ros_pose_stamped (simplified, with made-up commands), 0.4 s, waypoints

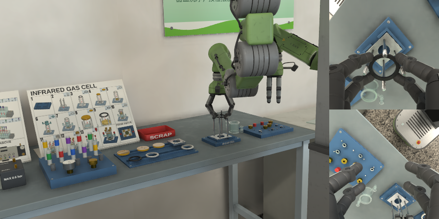R 374 -160 180, 0 0 -100, -71 71 0, 65, tips 18 -41 147, 18 40 147, -18 40 147, -18 -41 146. L 485 29 115, 0 1 -100, 70 71 1, 32, tips 19 24 146, 18 -24 146, -18 -23 146, -18 23 146. Base. Camera -702 881 467, 87 -44 -21, -46 -89 -5
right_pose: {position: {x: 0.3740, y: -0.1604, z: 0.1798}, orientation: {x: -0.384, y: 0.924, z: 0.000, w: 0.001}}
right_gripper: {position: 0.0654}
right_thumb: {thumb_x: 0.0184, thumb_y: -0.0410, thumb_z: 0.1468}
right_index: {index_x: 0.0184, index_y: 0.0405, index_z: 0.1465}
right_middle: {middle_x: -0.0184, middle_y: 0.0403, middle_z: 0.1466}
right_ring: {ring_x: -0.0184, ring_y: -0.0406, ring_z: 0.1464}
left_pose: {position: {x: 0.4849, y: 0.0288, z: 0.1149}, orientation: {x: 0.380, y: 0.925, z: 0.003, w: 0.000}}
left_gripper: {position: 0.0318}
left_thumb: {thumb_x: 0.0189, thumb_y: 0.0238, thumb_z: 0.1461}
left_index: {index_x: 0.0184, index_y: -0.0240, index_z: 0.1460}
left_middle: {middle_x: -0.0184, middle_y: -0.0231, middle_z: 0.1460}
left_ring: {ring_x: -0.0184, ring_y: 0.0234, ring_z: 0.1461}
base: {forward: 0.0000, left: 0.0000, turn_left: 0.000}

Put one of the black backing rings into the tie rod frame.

right_pose: {position: {x: 0.3741, y: -0.1604, z: 0.1797}, orientation: {x: -0.384, y: 0.924, z: 0.000, w: 0.001}}
right_gripper: {position: 0.0658}
right_thumb: {thumb_x: 0.0184, thumb_y: -0.0412, thumb_z: 0.1468}
right_index: {index_x: 0.0184, index_y: 0.0408, index_z: 0.1465}
right_middle: {middle_x: -0.0184, middle_y: 0.0406, middle_z: 0.1466}
right_ring: {ring_x: -0.0184, ring_y: -0.0409, ring_z: 0.1464}
left_pose: {position: {x: 0.4854, y: 0.0288, z: 0.0509}, orientation: {x: 0.380, y: 0.925, z: 0.003, w: 0.002}}
left_gripper: {position: 0.0174}
left_thumb: {thumb_x: 0.0184, thumb_y: 0.0138, thumb_z: 0.1435}
left_index: {index_x: 0.0184, index_y: -0.0087, index_z: 0.1415}
left_middle: {middle_x: -0.0184, middle_y: -0.0081, middle_z: 0.1416}
left_ring: {ring_x: -0.0184, ring_y: 0.0078, ring_z: 0.1417}
base: {forward: -0.0002, left: 0.0000, turn_left: 0.000}
